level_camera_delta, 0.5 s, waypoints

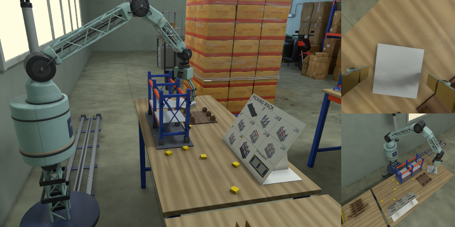R 101 603 1837, 0 100 0, 79 0 -62, 168. Base. Camera 658, 0 37 93, 100 -1 0

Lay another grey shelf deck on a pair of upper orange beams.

R500528501 B500500500
